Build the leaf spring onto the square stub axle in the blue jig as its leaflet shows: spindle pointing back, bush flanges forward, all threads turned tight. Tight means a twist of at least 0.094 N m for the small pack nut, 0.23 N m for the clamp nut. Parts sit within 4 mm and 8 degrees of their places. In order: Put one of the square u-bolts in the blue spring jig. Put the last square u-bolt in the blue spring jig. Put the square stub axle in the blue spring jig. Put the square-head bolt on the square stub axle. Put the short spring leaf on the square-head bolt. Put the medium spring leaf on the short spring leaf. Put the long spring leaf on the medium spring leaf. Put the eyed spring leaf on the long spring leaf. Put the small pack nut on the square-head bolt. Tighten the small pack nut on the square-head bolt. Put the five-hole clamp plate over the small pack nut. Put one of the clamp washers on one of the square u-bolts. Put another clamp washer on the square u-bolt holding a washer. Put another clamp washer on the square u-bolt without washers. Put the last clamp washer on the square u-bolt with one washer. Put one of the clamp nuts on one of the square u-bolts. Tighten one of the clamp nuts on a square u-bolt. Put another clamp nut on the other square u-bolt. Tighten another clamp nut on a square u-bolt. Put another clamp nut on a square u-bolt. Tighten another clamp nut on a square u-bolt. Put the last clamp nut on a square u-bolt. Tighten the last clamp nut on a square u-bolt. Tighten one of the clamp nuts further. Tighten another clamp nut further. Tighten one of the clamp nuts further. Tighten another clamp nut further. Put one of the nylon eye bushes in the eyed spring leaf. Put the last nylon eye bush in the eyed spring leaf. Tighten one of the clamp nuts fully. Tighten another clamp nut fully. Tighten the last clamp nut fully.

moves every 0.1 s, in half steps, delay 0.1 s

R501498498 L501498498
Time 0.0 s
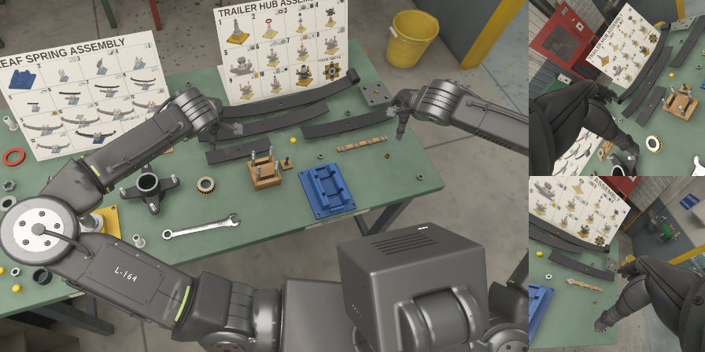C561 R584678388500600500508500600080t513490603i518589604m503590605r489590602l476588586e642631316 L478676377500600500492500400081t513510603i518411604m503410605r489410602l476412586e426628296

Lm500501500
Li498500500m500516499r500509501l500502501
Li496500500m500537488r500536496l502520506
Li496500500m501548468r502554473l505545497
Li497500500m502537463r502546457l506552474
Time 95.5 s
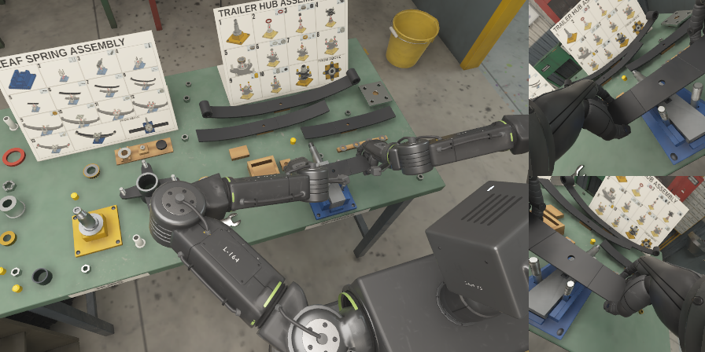C561 R573720381487599495471501596019t512517604i513560604m506538551r491536547l481535542e660659364 L532720368513599503529499404019t512484605i512441605m505463551r491464547l482465542e466655315

R502480492e496486499 L502480492
hold
hold
hold
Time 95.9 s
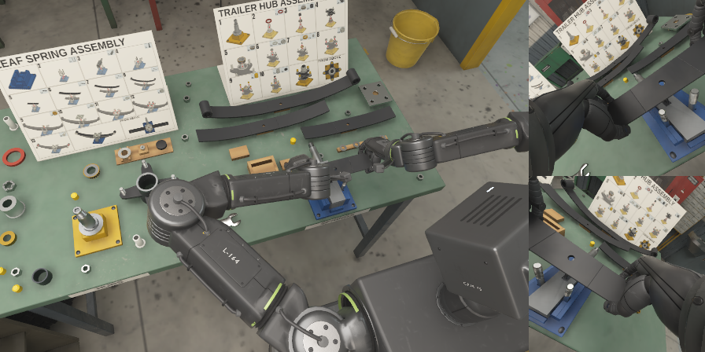C561 R573716380487599494471502596019t512517604i513560605m506538551r491536547l481535542e661657364 L532716367513599503529499404020t512484604i512441605m505463552r491464547l482465542e466653314

hold
hold
hold
hold
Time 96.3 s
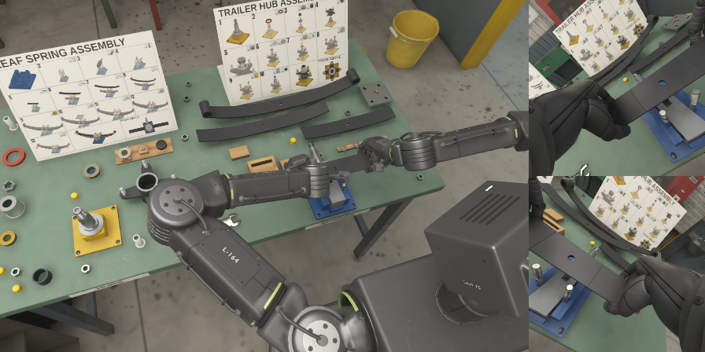C561 R573716380487599494471502596019t512517604i513560605m506538551r491536547l481535542e661657364 L532716368514599503529499404020t512484604i512441605m505463552r491464547l482465542e466653314

R498498499 L498500499
hold
R499498497 L497500497
hold
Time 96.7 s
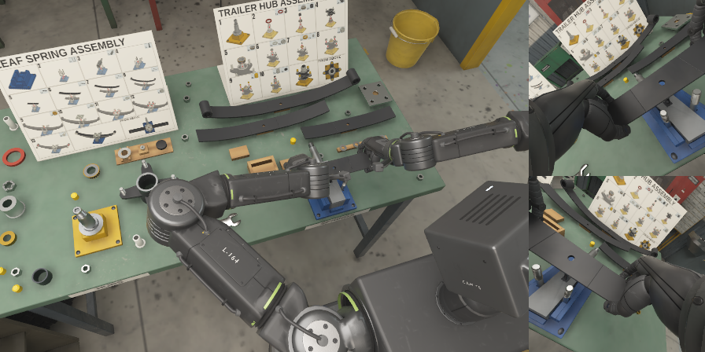C561 R573716380487599494471502596019t512517604i513560605m506538551r491536547l481535542e661657364 L532716368514599503529499404020t512484604i512441605m505463552r491464547l482465542e466653314

hold
hold
R501500498489500496500 L501500496489500496500
R501502496479500493500 L501502496477498493500
R501502496471500491500 L501500496471500491500
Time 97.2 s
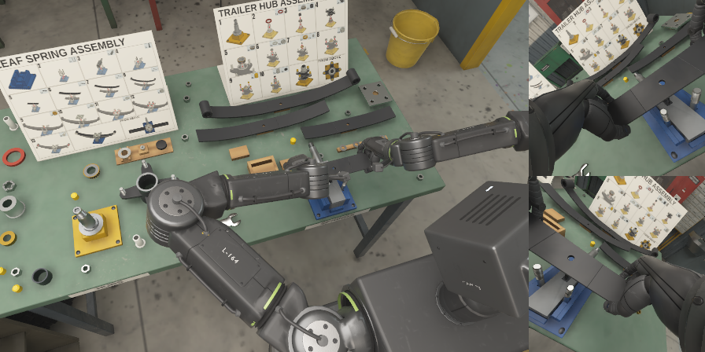C561 R573717380487599493471503596019t512517604i513560605m506538551r491536547l481535542e660657364 L532717367514599501529497404020t513484604i512441605m505463552r491464547l482465542e466653314

R501500496473500492500 L501500496474500490500
R501498498481500494500 L501498496482500492500
R501498496489500496500 L501498496489500496500
L501498496
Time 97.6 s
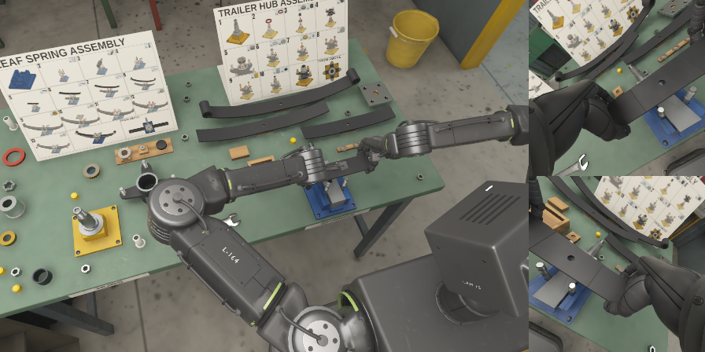C561 R573717379492597477471520594019t512517604i513560605m506538551r491536547l481535542e659655365 L532717367519597485529480406020t512484604i512441605m505463552r491464547l482465542e466652314

hold
hold
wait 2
R498500499
L498502499
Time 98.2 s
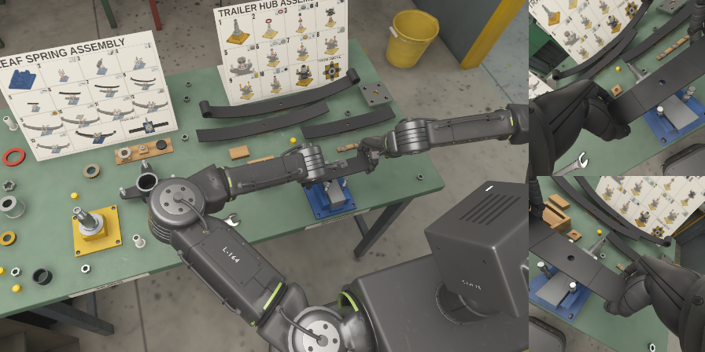C561 R573717379493597475471522593019t512517604i513560605m506538551r491536547l481535542e658655365 L532717366519597483528478407020t512484604i512441605m505463552r491464547l482465542e466652314

R500504500 L500506500
R500508500 L501510498
R501512498 L501512498
R501514498 L501514498
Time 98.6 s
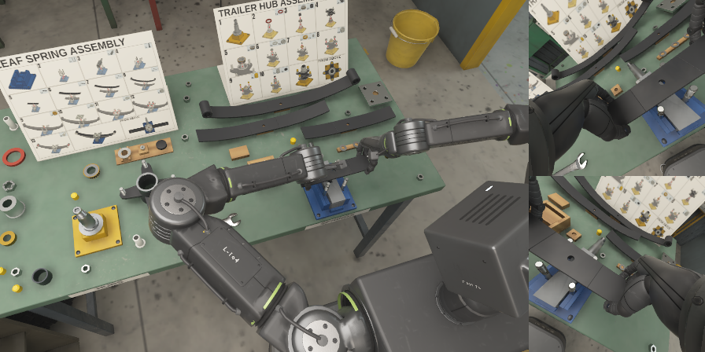C561 R573719379493597475471522593019t512517604i513560605m506538551r491536547l481535542e658656365 L532719367519597483528478407020t513484604i512441605m505463552r491464547l482465542e466653315

R501514498 L499514497
R501514498 L499514497e501502503
R499512497 L499512497
R501510498 L501510498
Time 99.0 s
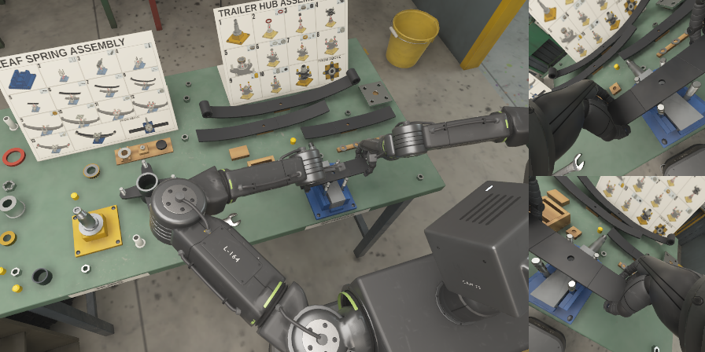C561 R573721379493597475471522593019t512517604i513560605m506538551r491536547l481535542e658657365 L532721367519597483528478407020t513484604i512441605m505463552r491464547l482465542e467654315

R501510498 L501510498
R501508498 L501508498
R501506498 L501506498
R501504498 L501504496
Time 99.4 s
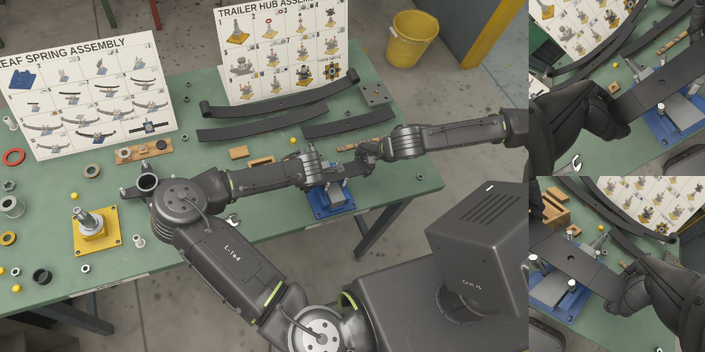C561 R573724380493597475471522593019t512517604i513560605m506538551r491536547l481535542e658659365 L532724367519597483528478407020t513484604i512441605m505463552r491464547l482465542e467655315

hold
hold
hold
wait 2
R501508498 L499508497
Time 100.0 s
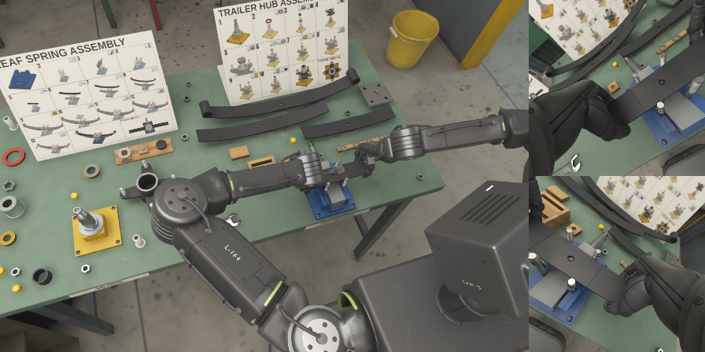C561 R573724380493597475471522593019t512517604i513560605m506538551r491536547l481535542e657659366 L532724367519597483528478407020t513484604i512441605m505463552r491464547l482465542e467655316

R501520498e491504503 L499520497
R501528498 L501528498
R501530496 L501530498
R501528496 L501530498
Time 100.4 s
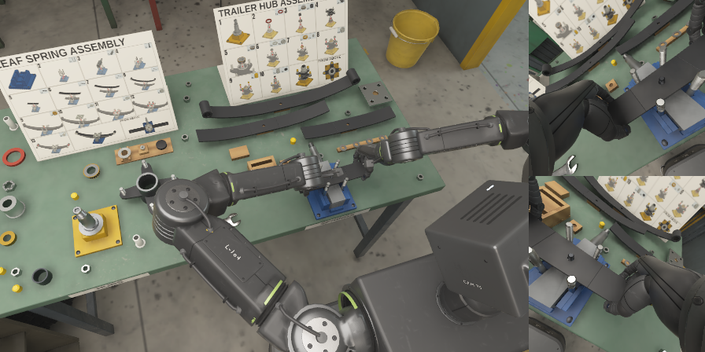C561 R573727380493597475471522593019t512517604i513560605m506538551r491536547l481535542e657660366 L532727367519597483528478407020t513484604i512441605m505463552r491464547l482465542e467657316

R501526496t501509499i501493499m500500501 L501526498t501492499i501508499
R499518497t500503500i500498500 L501516498t500497500i500503500
Rt500499500i500501500m500501500 Lt500501500i500499500
Rt500499500i500501500m500501500 L499500496t500501500i500499500
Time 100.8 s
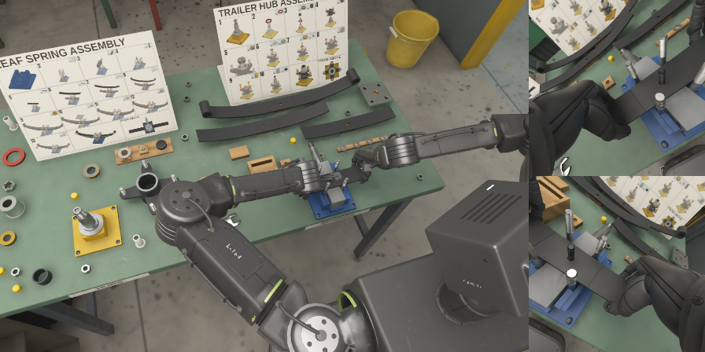C561 R573732379493597475471522593020t512516604i513560605m506538552r491536547l481535542e656662366 L532732367519597483528478407021t513484604i512440605m505463552r491464547l482465542e468660317

Rt500498500i500501500m500500499 Lt500501500i500499500
R501500498t500498500i500501500m500499500 Lt500502500i500498500
Rt500494500i500505500m500500502r500499501l500500501 Lt500505500i500494500m500501501r500501501l500500501
Rt501491500i500511500m500500505l501498502 Lt500509500i500488500m500503504
Rm499499509r500499504l500499503 Lm500500506r500500504l500501503
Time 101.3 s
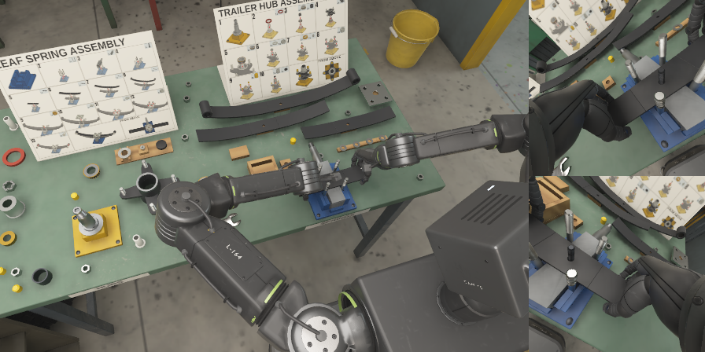C561 R573732380493597475471522593023t511514604i513563605m506538551r491536547l481535542e656662366 L532732366519597483528478407024t512487604i512437605m505462552r491464547l482465543e468660317

Rl501498505 Li500494500m500500507r500501504l501502505
Rm499500507r500499506 Lm500498510r500501507
Rm500502508l500500503 Lm500498508r500501505l500500502
Rm500501508r500499504l500500502 Lm500499507l500500501
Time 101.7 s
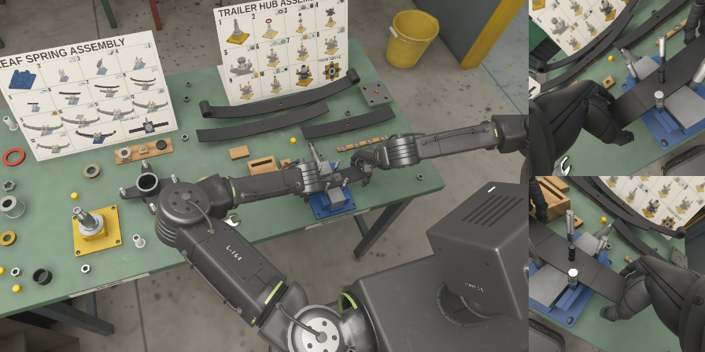C561 R573732379493597475471522593036t512506604i513573605m505536560r491535551l482533547e656662366 L532732366519597483528478407037t512495604i512426605m505464560r492466552l482467547e467660317

Rm500502508r500500502 Lm500498505l500500501
L500502500r500500501
Rm500502503l501500501 Lm499499503l500500501
Rm500502501 Ll500500501
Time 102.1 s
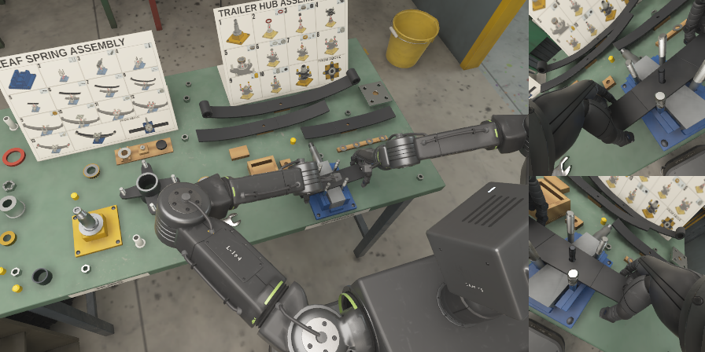C561 R573732379493597476471521593037t512505604i513573605m505536566r491534555l482533549e656662366 L532732366519597483528478407038t513495604i512426605m506463565r492466555l482467548e468660317

hold
Rt500503500i500495500m500501498 Lt500497500i501504500m500500498l501500501
Rt500508500i500493500m500500496 Lt500492500i501506500m500500497
Rt500510500 Lt500490500
Rt500504500i500495500 Lt500496500i500506500m500501498
